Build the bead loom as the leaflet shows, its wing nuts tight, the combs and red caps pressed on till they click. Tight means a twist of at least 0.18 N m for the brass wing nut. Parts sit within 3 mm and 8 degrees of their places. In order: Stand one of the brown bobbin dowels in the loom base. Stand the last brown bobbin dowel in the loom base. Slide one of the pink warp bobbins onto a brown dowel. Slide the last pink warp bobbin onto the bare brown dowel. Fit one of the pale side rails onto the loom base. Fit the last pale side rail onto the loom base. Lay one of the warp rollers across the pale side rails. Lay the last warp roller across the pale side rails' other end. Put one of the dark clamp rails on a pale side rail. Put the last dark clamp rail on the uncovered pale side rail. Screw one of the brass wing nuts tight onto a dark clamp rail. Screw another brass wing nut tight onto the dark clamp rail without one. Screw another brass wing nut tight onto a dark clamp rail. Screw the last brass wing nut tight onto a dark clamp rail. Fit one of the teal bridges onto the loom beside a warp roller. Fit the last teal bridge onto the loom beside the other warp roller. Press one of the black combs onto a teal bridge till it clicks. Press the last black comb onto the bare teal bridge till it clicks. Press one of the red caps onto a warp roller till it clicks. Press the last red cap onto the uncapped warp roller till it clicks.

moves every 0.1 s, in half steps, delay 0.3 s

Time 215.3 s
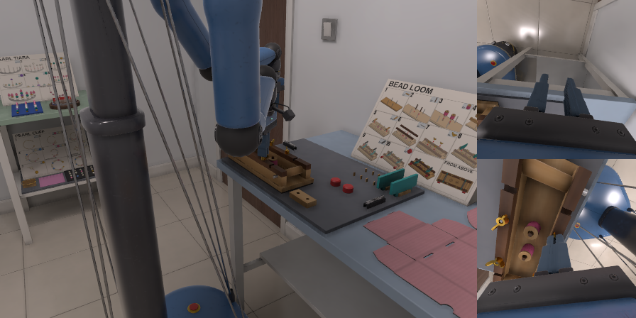C523 R517604508500600501436500423002e500560431 L531599617500600500589500546029e478544557

R501498497500610500500
R501500497500610500500
R501498497500608500500
R501498497500608500500
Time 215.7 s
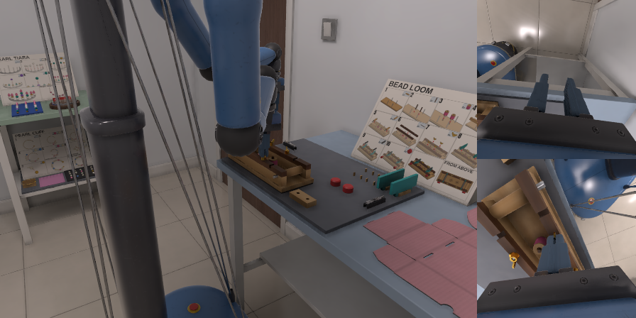C523 R517604508500600501401500485002e500560431 L532599617500600500589500546029e478544557

R501498497500608500500
R501498497500608500500
R498500496500608500500
R498500496500610500500
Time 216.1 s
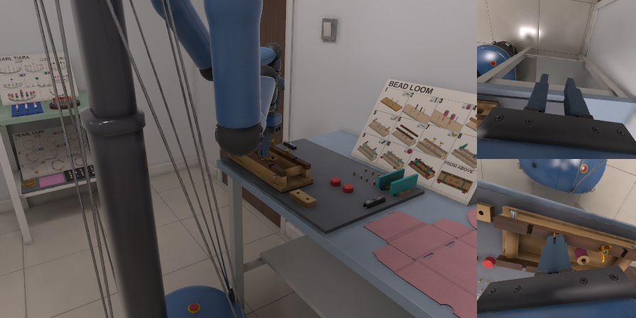C523 R517604508500600500422500563002e500560431 L532599617500600500589500546029e478544557

R499498498500610500500
R499498498500600500536
R499498498500562500500
R499498498500522500500
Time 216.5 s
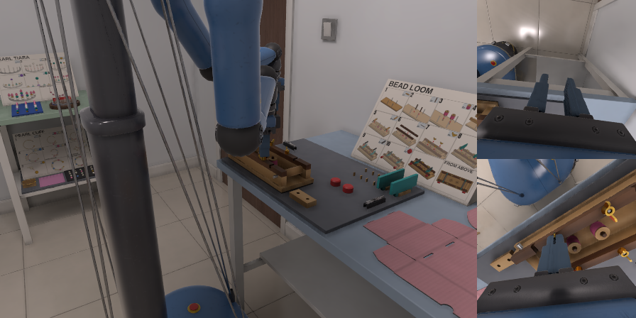C523 R518604508500600500505500600002e500560431 L532599617500600500589500546029e478544557

hold
hold
hold
hold
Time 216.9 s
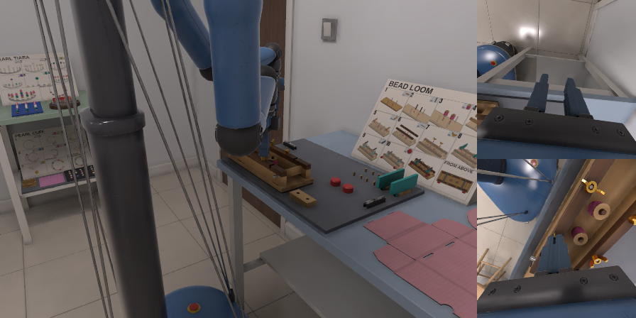C523 R518604507500600500533500594016e500560431 L532599617500600500589500546029e478544557

hold
R500500500500492500500
R500500500500454500500
R498500501500412500500
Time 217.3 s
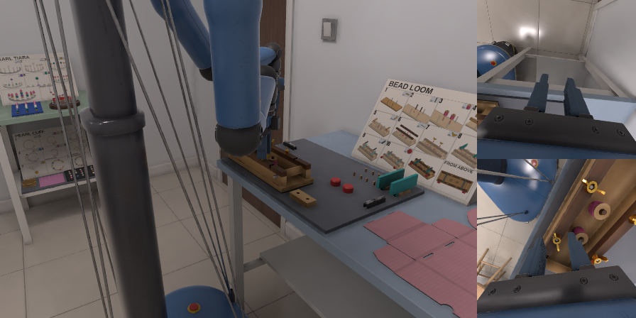C523 R517604507500600500533500595038e500560431 L532599617500600500589500546029e478544557

R498500501500396500500
R500500500500392500500
R500500500500392500500
R500500500500392500500
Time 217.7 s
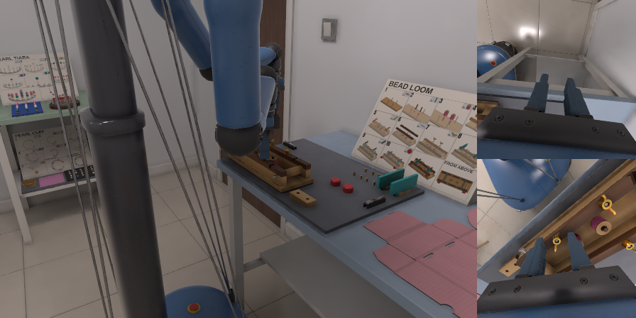C523 R517604508500600500488500599038e500560431 L532599617500600500589500546029e478544557

R498498501500392500500
R498498501500392500500
R500500500500392500500
R500500500499392498462
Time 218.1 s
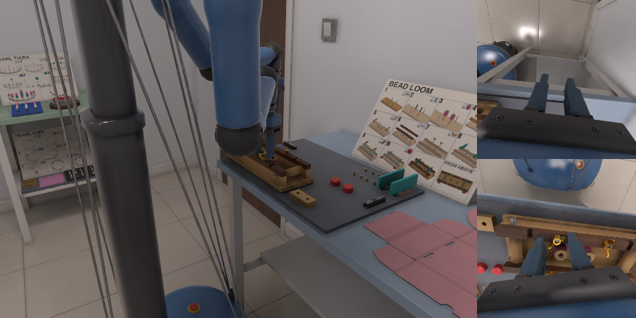C523 R517604508500600501413500549038e500560430 L532599617500600500589500546029e478544557

R498500501499390498500
R498500501500400500500
R500500500500438500500
R499498498500478500500
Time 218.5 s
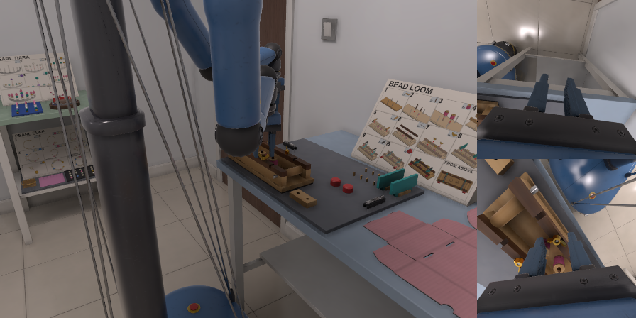C523 R517604508500600500402501479038e500560431 L532599617500600500589500546029e478544557

R500498500
hold
hold
R500498500500544500500
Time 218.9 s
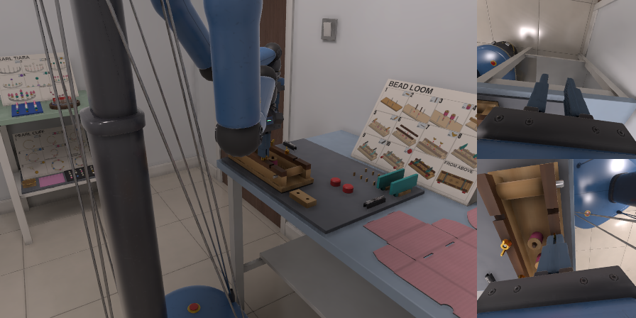C523 R517604508500600500418500443002e500560431 L532599617500600500589500546029e478544557

R500498500500586500500
R500498500500598500500
R500498500500598500500
R500498500500600500500
R500498500500600500500
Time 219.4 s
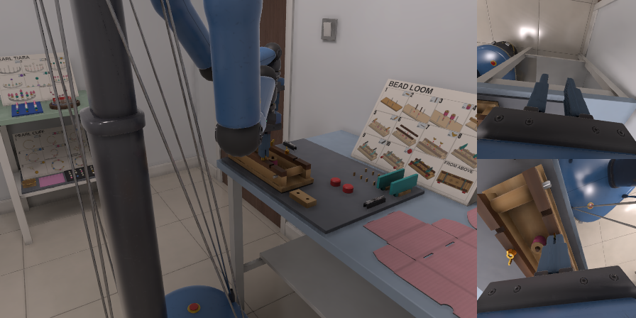C523 R517604508500600500404500473002e500560431 L532599617500600500589500546029e478544557

R502498499500600500500
R502498499500600500500
R502498499500600500500
R502498499500600500500
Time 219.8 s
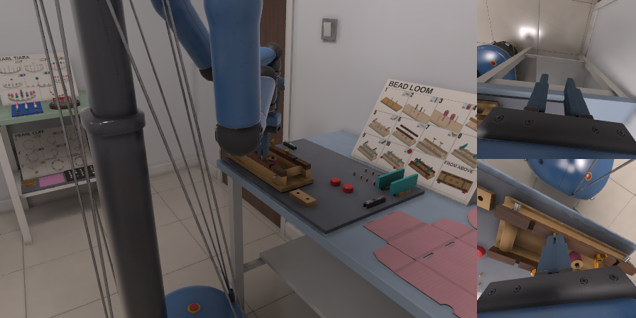C523 R517604508500600500411500546002e500560431 L532599617500600500589500546029e478544557

R502498499500598500500
R501498497500598500500
R501498497499600498500
R501498497499600498500
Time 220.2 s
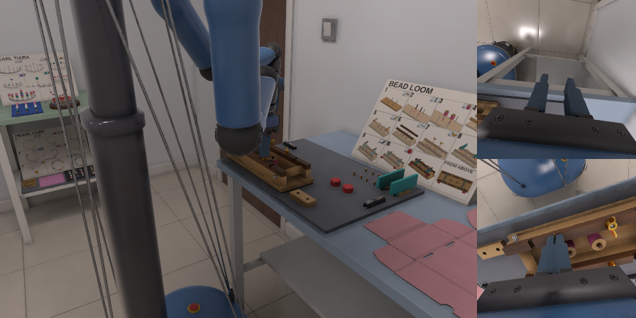C523 R517605508500600500469500595002e500560431 L531599617500600500589500546029e478544557

R499498498500600500500
R499498498499600498500
R499498498499600498500
R499498498500592500500
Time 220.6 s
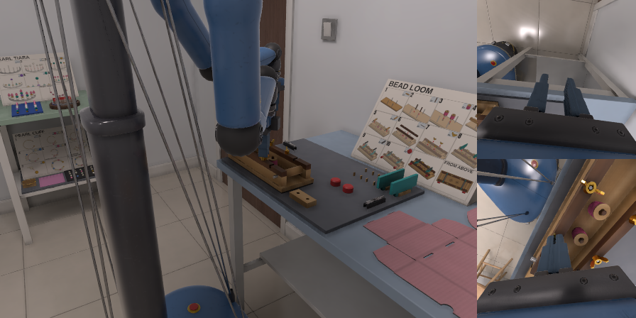C523 R517605508500600500551500586002e500560431 L532599617500600500589500546029e478544557

R499498498500558500500
hold
hold
hold
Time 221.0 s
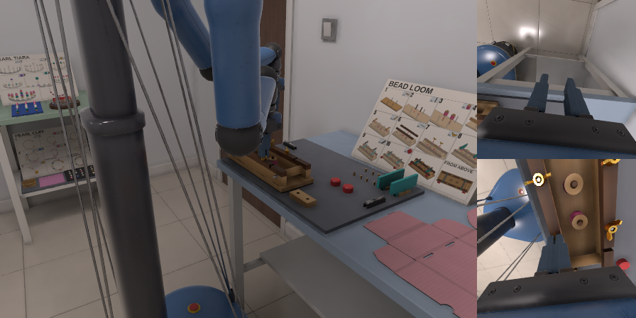C523 R517605508500600500594500534002e500560431 L532599617500600500589500546029e478544557

R501498497500512500500
R499498498500520500500
R499498498500516500500
hold
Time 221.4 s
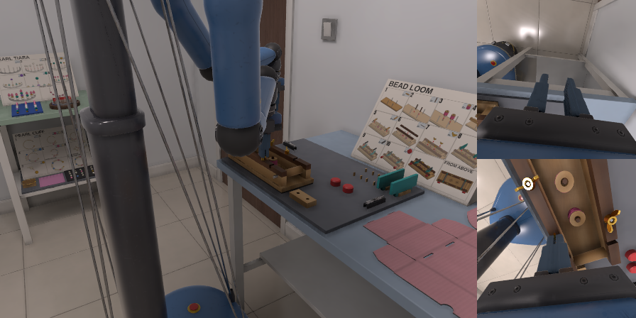C523 R517605508500600500595500531002e500560431 L532599617500600500589500546029e478544557

hold
R499498498500502500536
R499500498500500500500
hold
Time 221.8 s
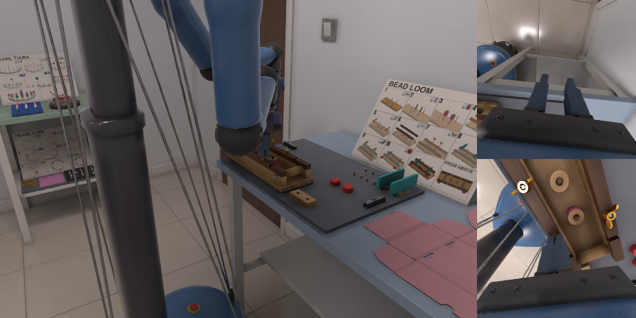C523 R517605508500600500597500522002e500560431 L532599617500600500589500546029e478544557

R500500500500494500500
R500500500500454500500
R500496500500420500500
R506482499500438500500
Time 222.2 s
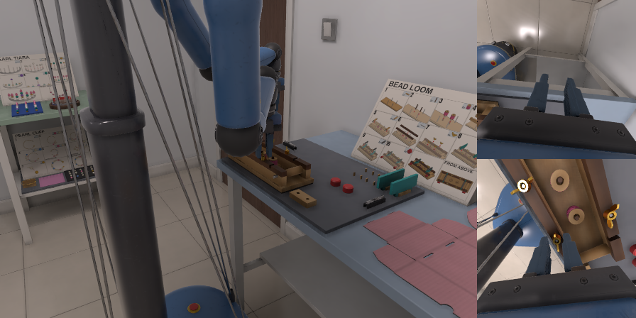C523 R517605507500600500597500523031e500560430 L532599617500600500589500546029e478544557

R519468498500470500486
R540472492500480500500
R562482486500474500500
R574492484500468500500
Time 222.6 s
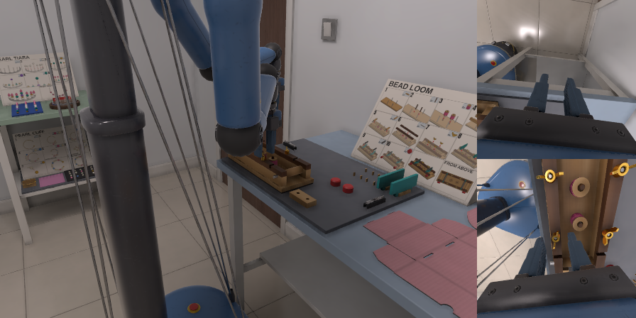C523 R518602507500600500579500562038e500560431 L532599617500600500589500546029e478544557

R578498482499464498500
R578504482499464498500
R577506485499464498500
R579508484499464498500
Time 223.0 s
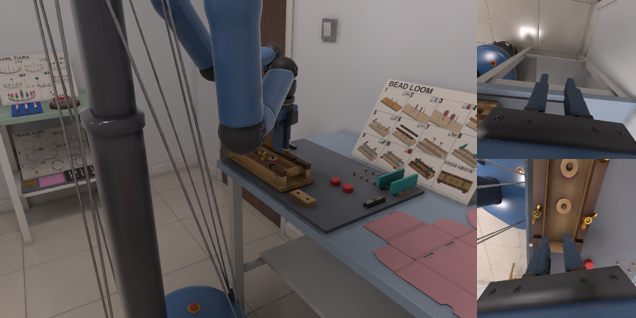C523 R532599504499600500564500577024e501560433 L532599617500600500589500546029e478544557

R579510484499464498500
R579508484500464500500
R578508482500464500500
R578508482499464498500
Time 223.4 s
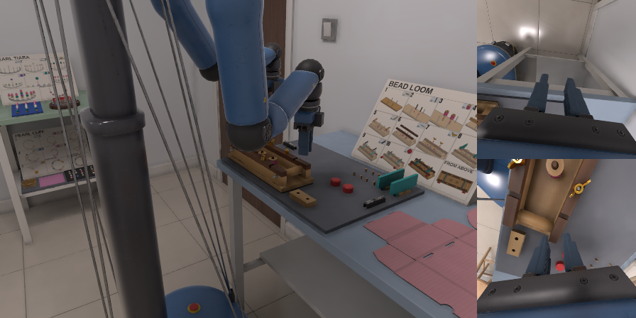C523 R550600501500600500540500592024e505559436 L532599617500600500589500546029e478544557

R577508485499464498500
R577508485499464498500
R578508482499464498500
R578508482500464500500
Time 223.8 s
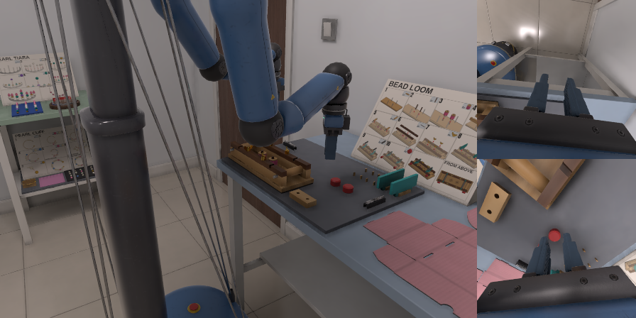C523 R567602497500600500513500599024e512558440 L532599617500600500589500546029e478544557

R579508484500462500500
R579508484501462497500
R577508485501464497500
R574510484500466500500
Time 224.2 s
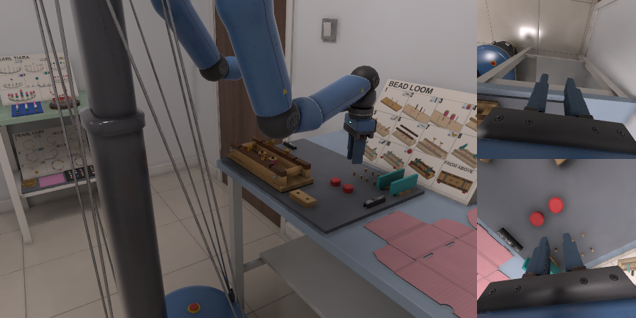C523 R587605493499600500481500598024e524554445 L532599617500600500589500546029e478544557

R571512486500468500500
R555514489499474498500
R536514492499484498500
R515508495500492500500
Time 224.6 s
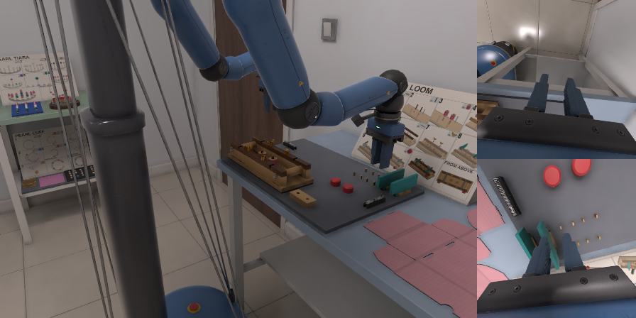C523 R604607489499600500456500590024e536549448 L532599617500600500589500546029e478544557

hold
hold
R498500501
hold
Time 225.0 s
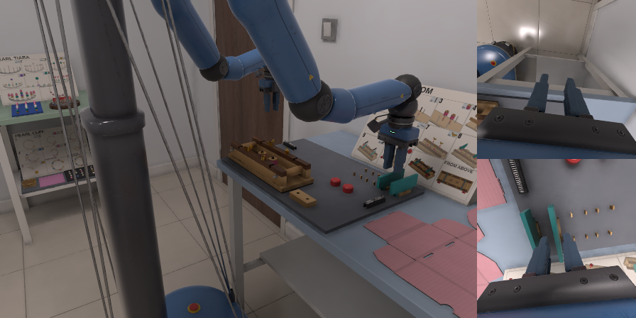C523 R609609488499600500449500586024e539547449 L532599617500600500589500546029e478544557

R500508500
R500522500
R498530501501500497500
R498532501
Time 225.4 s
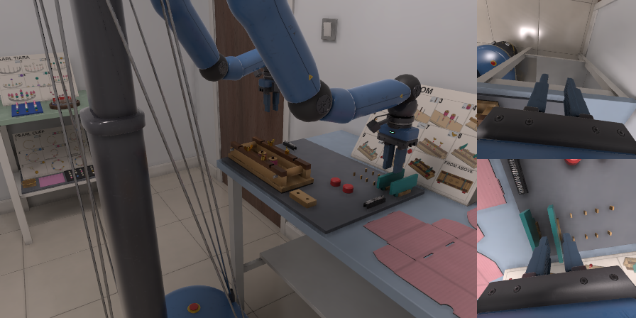C523 R609610488499600500449500586024e539547449 L532599617500600500589500546029e478544557

R499524498
hold
hold
R498500501500500500476
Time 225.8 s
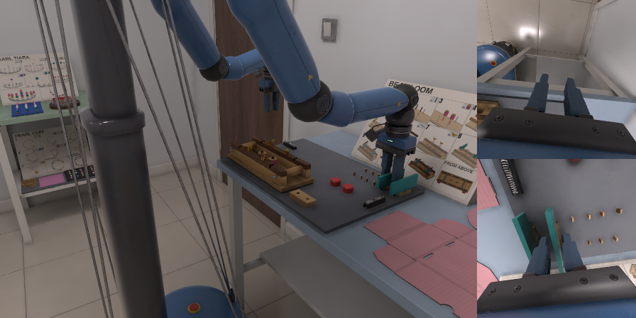C523 R608616489500600500449500586024e539547449 L532599617500600500589500546029e478544557

hold
hold
hold
hold
hold
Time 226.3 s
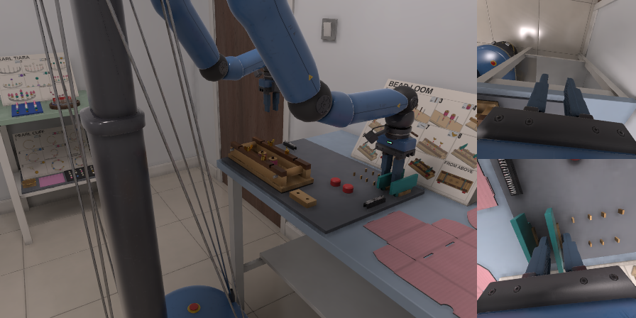C523 R608617489500600500449500586016e539547449 L532599617500600500589500546029e478544557

R500498500
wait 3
R500480500
R498458501
R487446506
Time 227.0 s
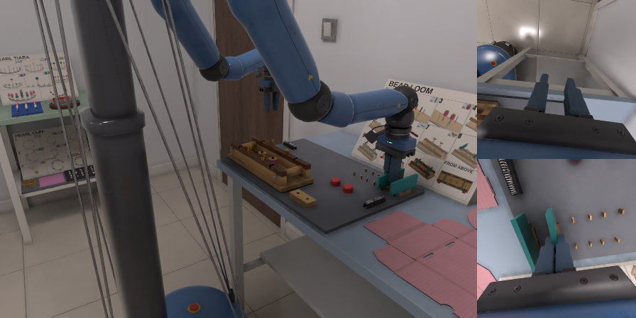C523 R608617488500600500449500586007e539547449 L532599617500600500589500546029e478544557

R471444514
R447454528
R424464541
R414474548
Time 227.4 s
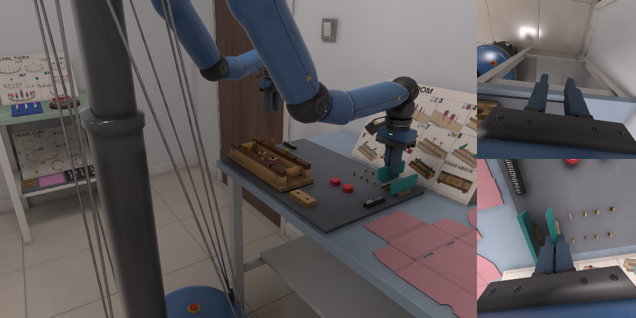C523 R607607490501600500449500586007e536549449 L532599617500600500589500546029e478544557

R411482550
R410486548
R410486548
R412486547
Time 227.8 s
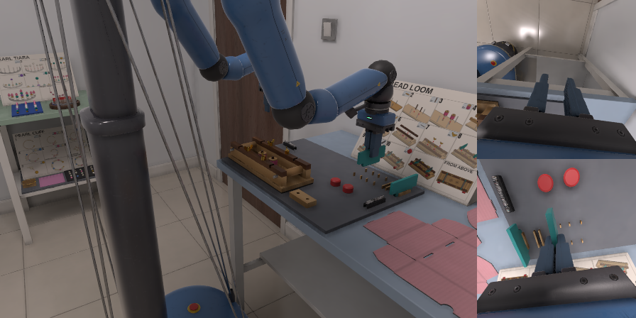C523 R593600497501600500449500586007e529552449 L532599617500600500589500546029e478544557

R412486547
R410486548
R411486550
R413486549
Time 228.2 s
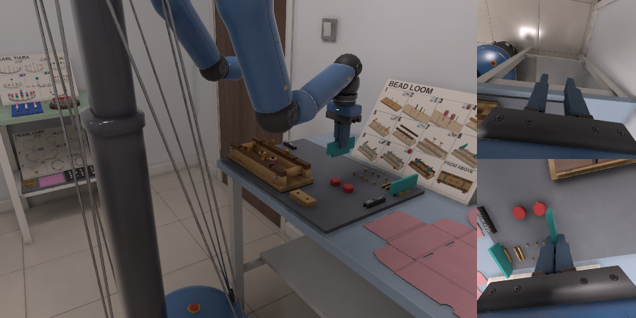C523 R573597508501600500449501586007e520554450 L532599617500600500589500546029e478544557

R413486549
R412486547
R412486547
R413486549
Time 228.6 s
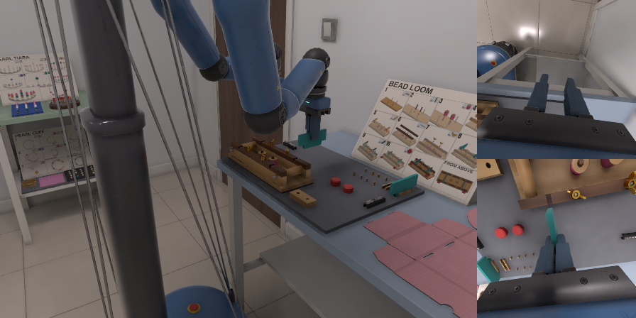C523 R551594520501600500449501586007e512555453 L532599617500600500589500546029e478544557

R413486549
R411490550
R413498549
R423518542
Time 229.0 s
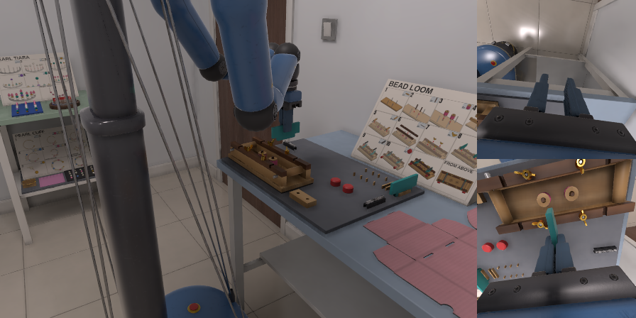C523 R531591531501600500449501586007e508554458 L532599617500600500589500546029e478544557

R435534536
R459540522
R484536508
R498522501
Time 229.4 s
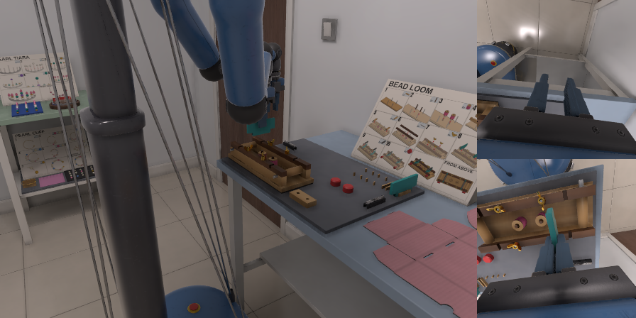C523 R515592540501600500449501586007e504552463 L532599617500600500589500546029e478544557

R502508499
hold
hold
R500506500
